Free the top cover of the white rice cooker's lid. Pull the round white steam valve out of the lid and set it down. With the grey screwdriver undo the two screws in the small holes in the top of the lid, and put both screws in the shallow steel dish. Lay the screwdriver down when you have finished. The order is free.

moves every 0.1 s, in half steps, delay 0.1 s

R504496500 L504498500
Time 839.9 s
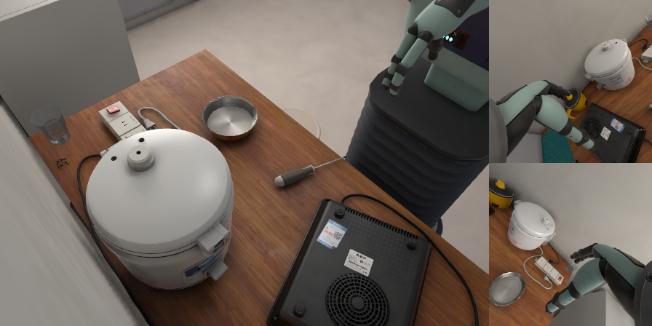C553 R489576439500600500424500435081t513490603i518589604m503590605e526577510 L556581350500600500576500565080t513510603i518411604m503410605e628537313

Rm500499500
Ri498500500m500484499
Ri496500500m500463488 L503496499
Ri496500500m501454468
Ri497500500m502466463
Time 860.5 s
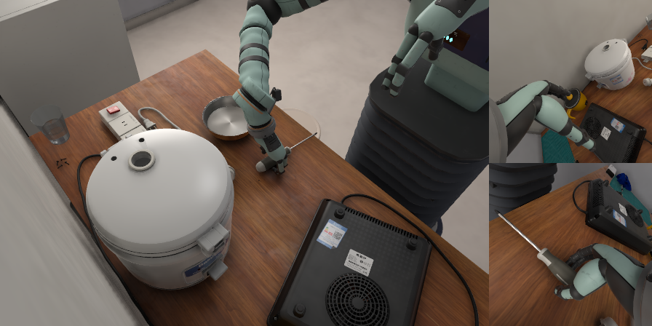C553 R517690394489595529558529424038t513514604i520565605m505564605e513630469 L556581349500600500576500565080t513510603i518411604m503410605e629537313

R502500501t500504500i500495500m500495500
Rt500504500i500495500m500495500
R503498499t500504500i500495500m500495500
R503498499t500504500i500495500m500495500
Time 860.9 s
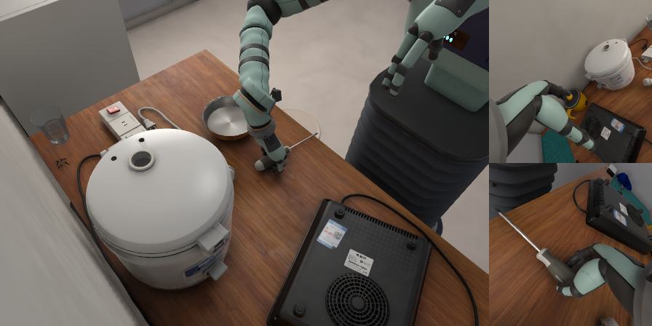C553 R517690394489595529558530424028t513518604i520559605m505558605e514630469 L556581349500600500576500565080t513510603i518411604m503410605e629537313

Rt500499500i501500500m500498500
R502498501t500507499i500497499m500498499
Rt501515496i499494498m500495497
Rt502520495i498491498m500492497
hold
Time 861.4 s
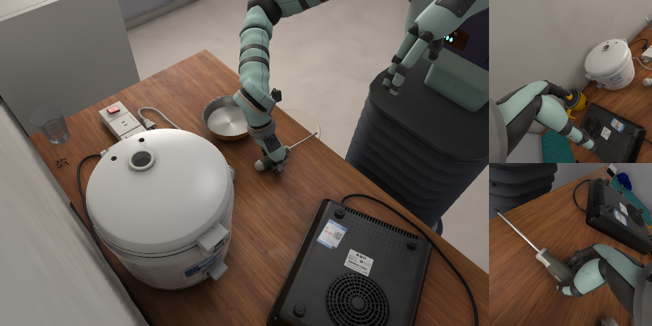C553 R517690394489595529558530424025t513519604i520557605m506556605e514631469 L556581349500600500576500565080t513510603i518411604m503410605e629537313

Ri499491498
Rm499491497
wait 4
R502500501
hold
hold
hold
Li499500500m500506500
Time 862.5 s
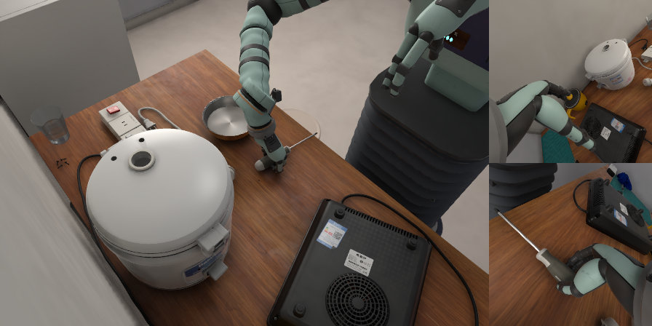C553 R517690394489595529558530424023t513520604i520556605m505556605e514631468 L556581349500600500576500565080t513510603i518411604m503410605e629537313

Li498500500m500528495
Li496500500m501547477
Li496500500m501542464
Lm503522467
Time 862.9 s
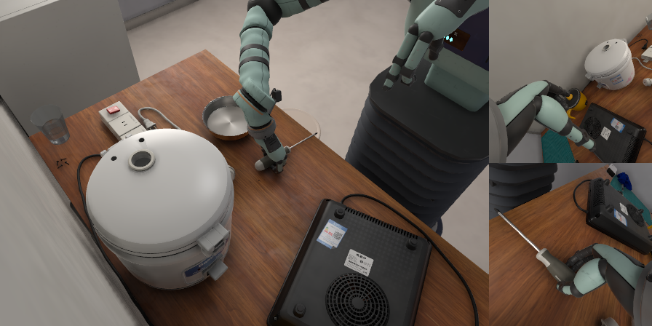C553 R517690394489595529558530424023t513520604i520556605m505556605e514631468 L556581349500600500576500565067t513510603i515411604m502450591e628537313

Lm501507482
hold
Lm500501495
R502494501t501519494m500492497 L500498500t500498501i500503501
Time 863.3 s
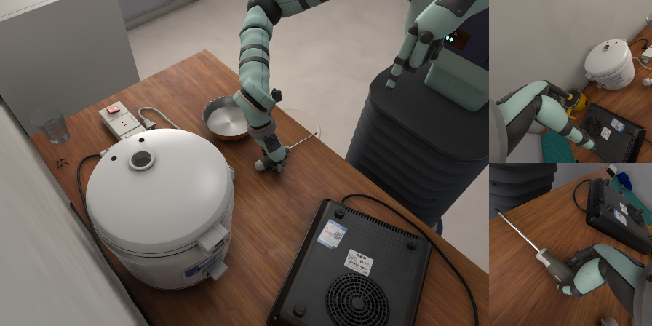C553 R517690394489595529558530424023t513520604i520556605m505556605e514631468 L556581349500600500576500565060t513510603i513412604m505464566e628537313

R502472501 L491500496495506502500t500492501i500509501
R500444500497498501500 L482504491488514503500t500488501i500512501
R495420497489496508500 L473508487482520505500t500489501i500510500
R491406496482494514500 L464510483480526506500t500491500
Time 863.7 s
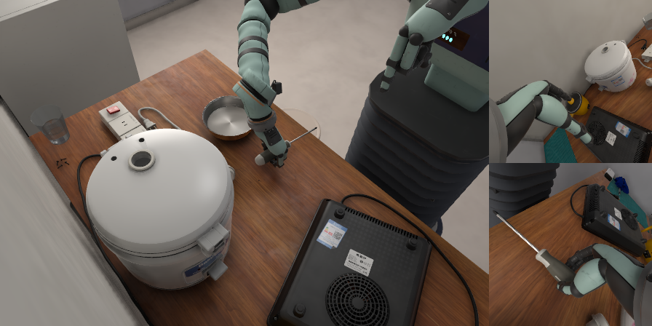C553 R516682394487596527559529424023t513520604i520557605m506556605e512627469 L552582348499600493581505559046t513503604i513424607m505464562e627539313

R489410495477490516500 L462510482477528507500t500495499i500506499
R486420493473488518500 L463510480477526507500t500497498i500509499
R483426494472488517500 L463510480477526507500t500492500i500511500
R483428494472488517500 L462512482477528507500t500490500
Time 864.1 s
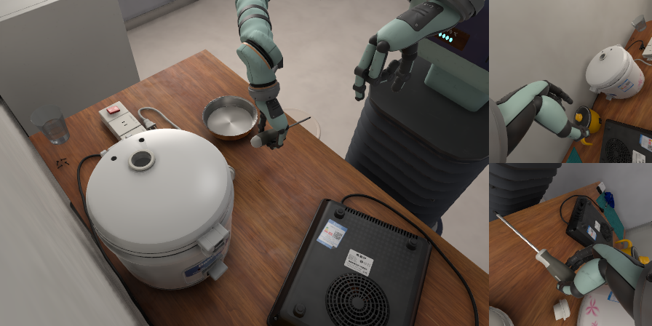C553 R513664392473596507561522424023t513520604i520557605m506556605e510619476 L543585343492597477590517540033t513494605i513433605m505464562e622546310

R483428494473488520500e506488529 L460512481477528507500t500490500i500505500
R483428494473488520500 L461512479477526507500t500498500i500502500
R484430492471488519500 L463512480477526507500t500491498i501514497m500500499
R484428492471488519500 L463512480477528507500t500499500i500502500m500499500
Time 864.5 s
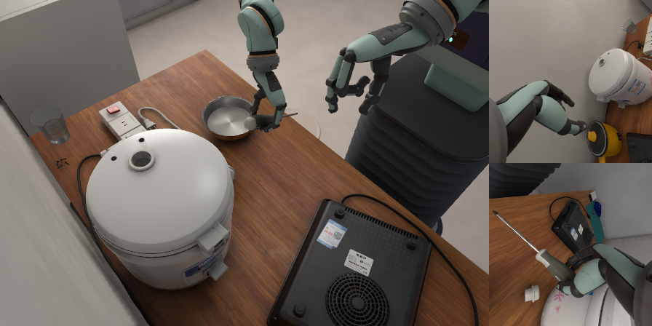C553 R508648389460590483565515426023t513520604i520557605m506556605e511615483 L533588338482591463595525516021t513485605i513440605m505464562e618554307

R483428494473490520500 L463510480477528507500t500497500i500502500
R481428493473490520500 L463510480479526507500t501483496i501513496m500500499
R477424489471488519500 L463512480479526507500t500498500i499497500m500500501
R471420486471488519500e504508502 L463512480477528507500m500500501
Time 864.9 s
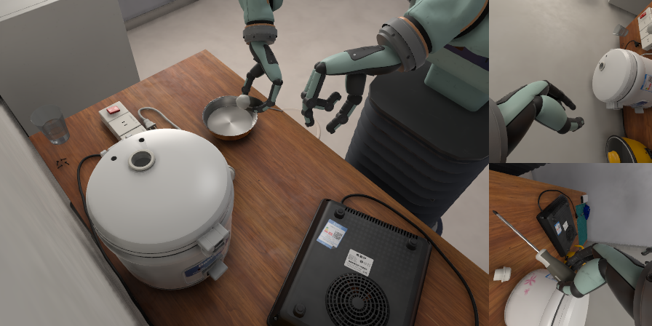C553 R503631387450577460570509429023t513520604i520557605m506556605e512612489 L523590333470583453595530491004t513474603i514451603m505463561e616563304

R467418486473488520500e501512494 L463512480477528507500
R467416486472488522500 L464512478477528507500
R466416483470488521500 L464512478477528507500
R466416483471488519500 L464512478479526507500
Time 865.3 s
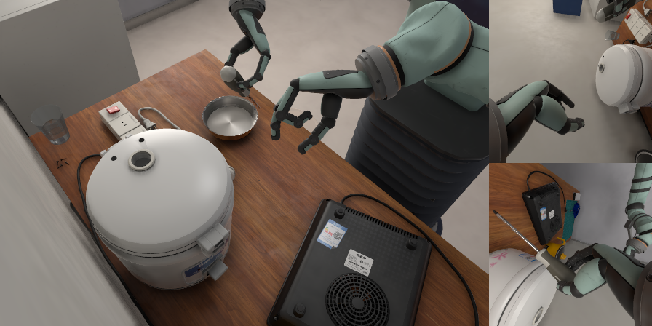C553 R495613383444558440576505435023t513520604i520557605m506556605e512613489 L514593328456572446589529466015t513480604i513441605m505463562e615570302

R466416483471490519500t502518495i499491497 L462510477479526507500
R466418483470490521500 L462512477477528507500
R459420478470488521500 L464512478477528507500
R450428474473490520500 L464512478479528507500
